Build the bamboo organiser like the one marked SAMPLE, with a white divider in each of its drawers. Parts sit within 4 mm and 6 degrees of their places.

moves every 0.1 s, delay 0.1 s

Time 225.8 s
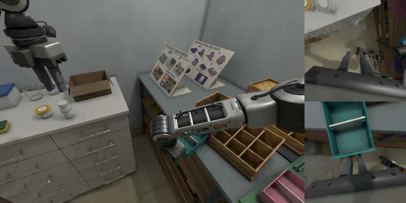C538 R522620318529593524564501423014e569536291 L426549324500600500599500486030e383523275 E508537

R505500499499500500500
R504500496
R503500496
R503500499
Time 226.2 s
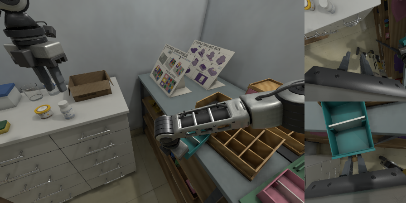C538 R523620317529593524564500423014e571536291 L426549324500600500599500486030e383523275 E508537

R505500503500501500500
R506500506500502500500
R505499508500503500500
R503499509500504499500
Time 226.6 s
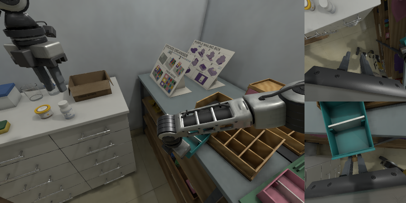C538 R525620319529593523562500422014e572536291 L426549324500600500599500486030e382523275 E508537

R502500510500505499500
R502500511501504500500
R502500511501504500500
R502500510500504500500e496498501
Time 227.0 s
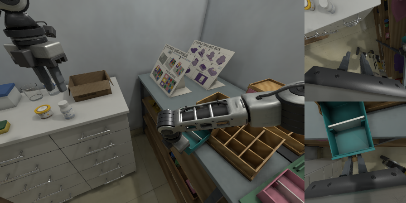C538 R526620323530593522558500418014e571537291 L426549324500600500599500486030e383523275 E508537

R501500506
R501499502
hold
hold
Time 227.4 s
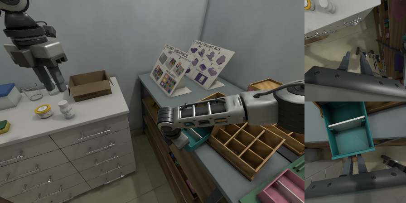C538 R527620325531593520555500417014e570537291 L426549324500600500599500486030e383523275 E508537

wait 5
R510500506
R521500513501500499500
R525500516
R524499516
